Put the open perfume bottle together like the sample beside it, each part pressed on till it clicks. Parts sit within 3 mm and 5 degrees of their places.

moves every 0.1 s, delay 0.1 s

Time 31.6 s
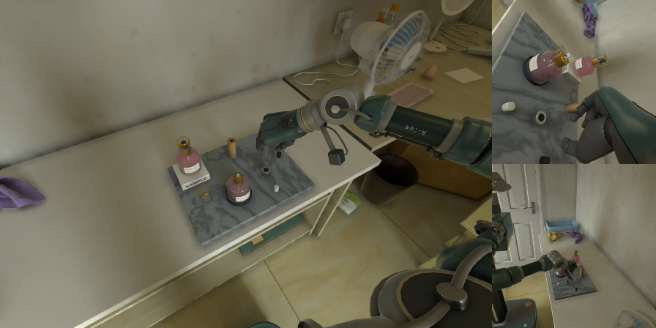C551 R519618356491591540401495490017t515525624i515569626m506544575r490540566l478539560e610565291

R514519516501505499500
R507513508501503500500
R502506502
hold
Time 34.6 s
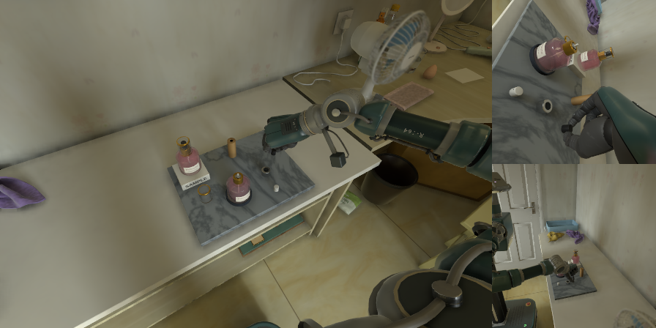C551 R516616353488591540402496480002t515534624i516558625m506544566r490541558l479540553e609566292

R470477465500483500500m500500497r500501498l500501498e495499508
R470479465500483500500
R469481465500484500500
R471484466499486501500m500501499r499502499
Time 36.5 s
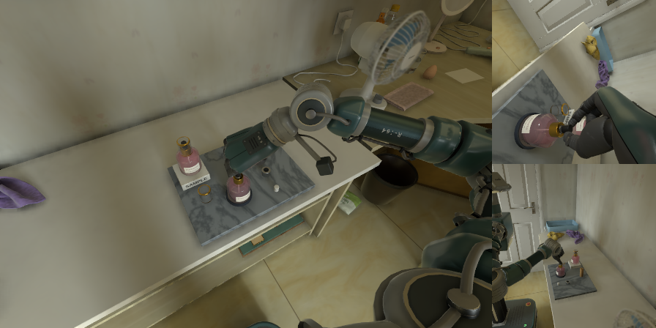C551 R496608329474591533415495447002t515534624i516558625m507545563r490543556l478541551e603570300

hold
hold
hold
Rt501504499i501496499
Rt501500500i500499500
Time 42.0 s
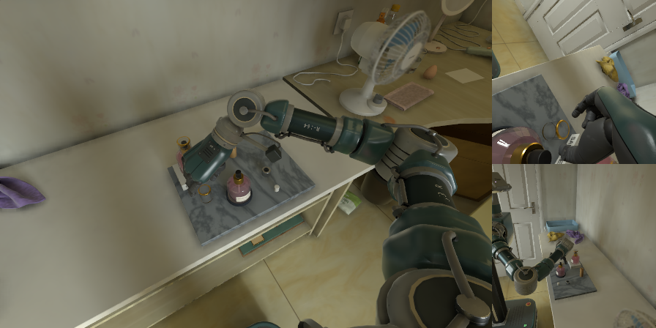C551 R475620327476596515433495426030t515516624i515577626m507543574r490540566l479539559e577583317

R499517498i500494500
R500511499t500504500i500494500
R500505499t500504500i500494500
Ri500494500
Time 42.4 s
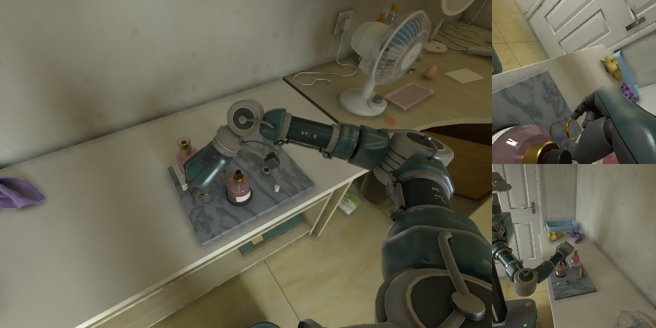C551 R475626326476596515434495425021t515521624i515570626m507543574r490540566l479539559e577585316

Rt500504500i500493499
Rt500499500i500498499
Rt501504499i501494498m500500499r500500499
Rt501509498i501491498m500500497r500500497l500500498
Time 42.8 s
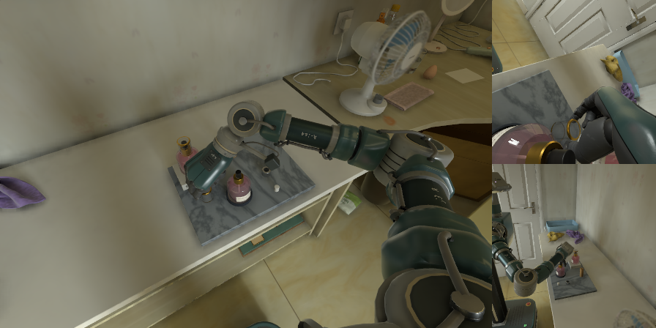C551 R475626326476596515434495425018t515522624i515566625m507543574r490540566l479539559e577585316

Rt501513497i501489497
Rm500500497r500500497l501500497
R499498499i502489497m500500497r500500497
R500490499501501500500m500500497l501501498
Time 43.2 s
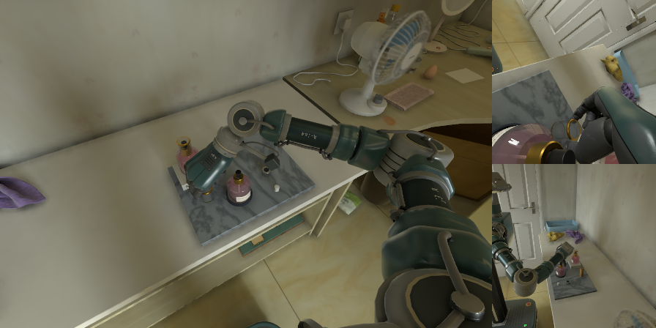C551 R475626326476596515434495425016t515524624i515565625m507544571r490540563l479539557e577585316

R501479498501503500500m500500497r500500497l500500498
R504467498500508500500
R509460499500511500500m500500497r500501497l500500498
R517458500500514500500
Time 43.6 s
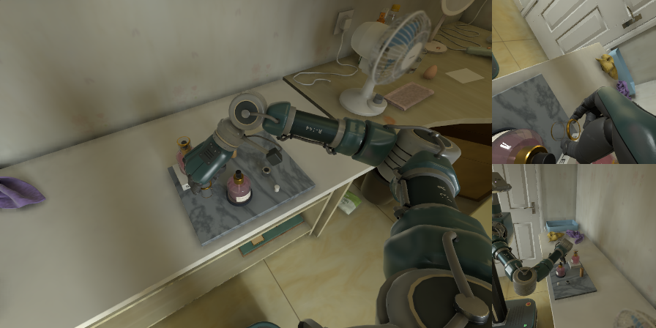C551 R476616326477596517428495431016t515524624i515565625m507544568r490540560l479539554e580579316

R524461501500515500500m500500497r500501497l500501498
R531468501500515500500
R533477501500513500500m500501498r500501498l500501498
R529490501500509500500
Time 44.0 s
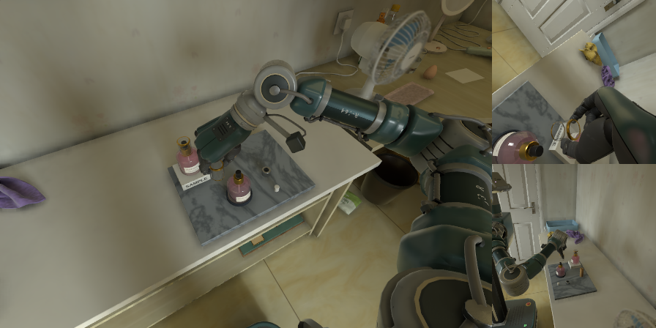C551 R488600328481596522415495448016t515524624i515565625m507544564r490541557l478540552e593571309

R520500501500506500500
R510502500m500501499r499502499l500501499
hold
hold
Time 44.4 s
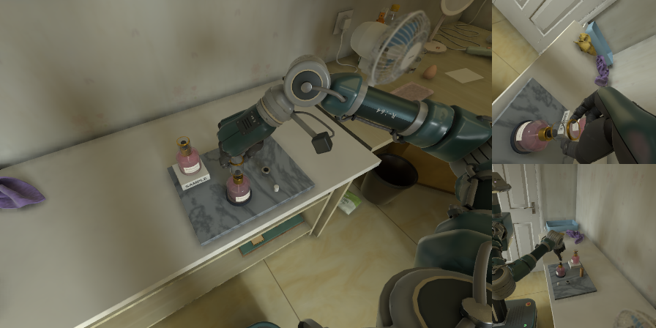C551 R495599329483596523411495454016t515524624i515565625m507545563r490543556l478541551e598569305

R499500499
hold
R500502499
R500505500
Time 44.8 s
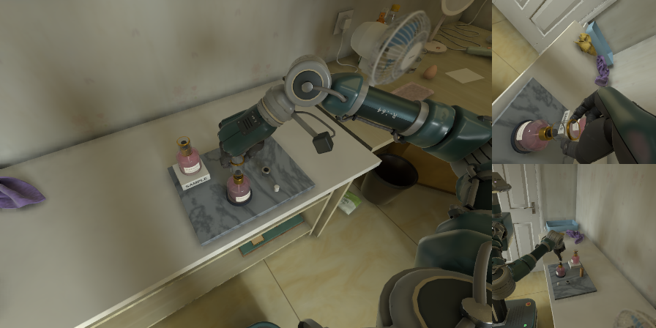C551 R495600329483596523411495454017t515524624i515565625m507545563r489543555l478542550e598569304

R500511500
R500515499
R500515499
R499513498
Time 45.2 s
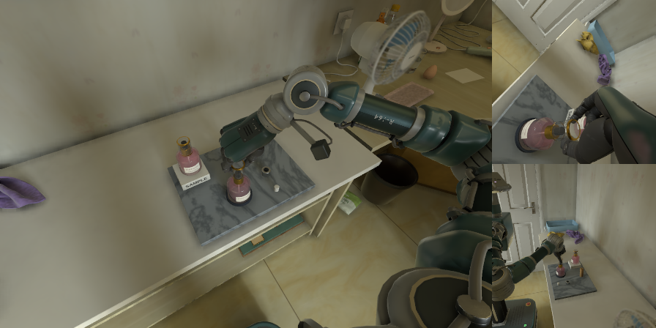C551 R495606329483596523411495454017t515524624i515565625m507545563r489543555l478542550e599570304

R499511499
R499507499
R500504499
R500503498
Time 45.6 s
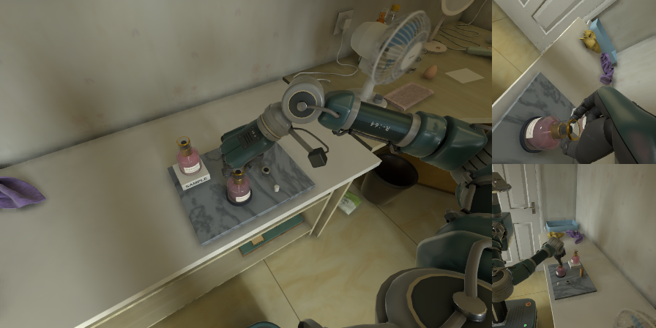C551 R495609329483596523411495454017t515524624i515565625m507545563r489543555l478542550e599571303

hold
R499500499
hold
hold
Rt501509498i501492498
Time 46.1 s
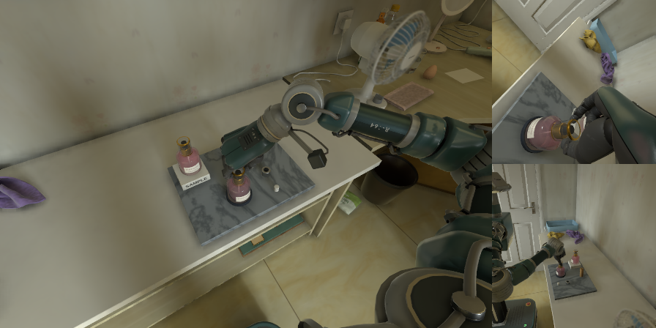C551 R495610329483596523411495454017t515524624i515566625m507545563r489543555l478542550e599571303

Rt500503500i500497500
Rt500499500i500501500
Rt500498500i500501500
Rt500498500i500502500
Rt500498500i500502500
Rt500496500i500506500m500499502r500499501l500499501
Ri500506500m500499505r500499502l501497503
Rt500499500i500505500m500500506r500498506l500499504
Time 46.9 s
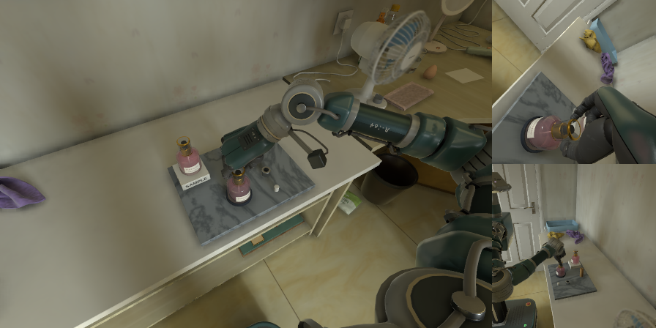C551 R495610329483596523411495454023t515520624i515571626m507545564r490543556l478541551e599571303

Rm499500506r500499504l501498504
R499498498m499500506r500498507l501499505
R500492498501500500500m500499505l501499504
R500485499503500501500m500500502r500499505l501500503
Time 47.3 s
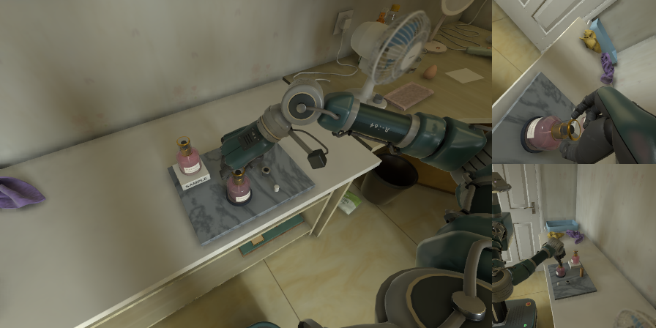C551 R495609329483596523411495454025t515519624i515574626m506544572r490540563l478539557e599571303

R504484500504501502500m500500502
R509488502504501502500m500500501l500500502
R514493505504500502500l500500501
R517498506503500502500
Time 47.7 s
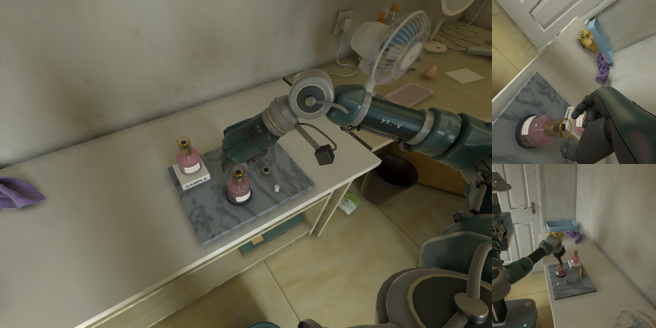C551 R498603330480594529411495455025t515519624i515574626m506544574r490540566l479539559e603568300

R513501505502500501500
R506503502
R501507500
R500510499
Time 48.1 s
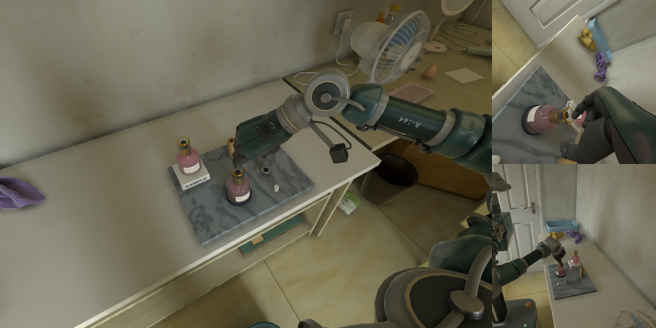C551 R503604332479593531411495454025t515519624i515574626m506544574r490540566l478539559e606566296

R500511499
R500515499
R500516500
R501517499
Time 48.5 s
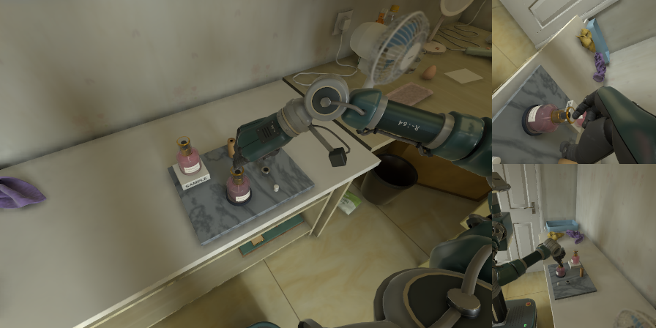C551 R502606333476592532411493454025t515519624i514574625m506544574r490540566l478539559e606567296

Ri502501501
R500515500
R500509500
R500501500
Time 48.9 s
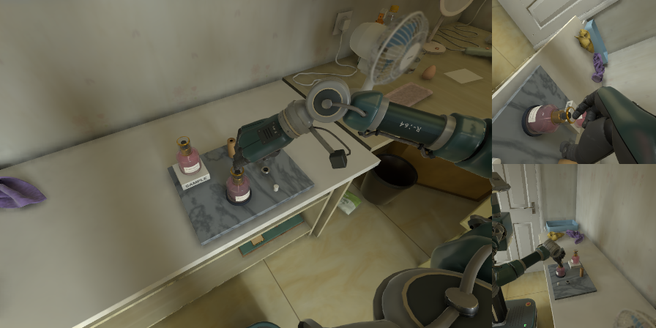C551 R502606333476592532411492454025t515519624i514575625m506544574r490540566l478539559e606566296

R499493500i503500501
R499485499i502500501
R499486498
Ri499499500
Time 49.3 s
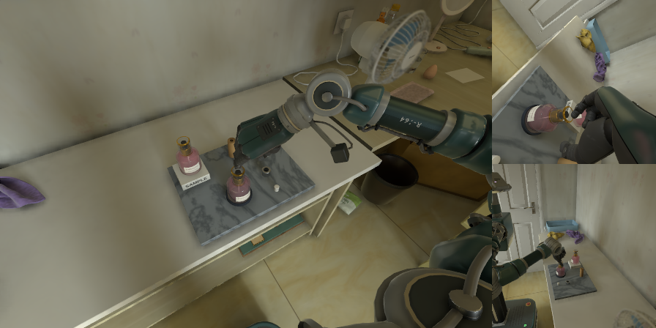C551 R503601333479593531411495454025t515519624i516575626m506544574r490540566l478539559e606566296

hold
hold
R500488497t500494500i499505499
R501476494t500489501i499511500
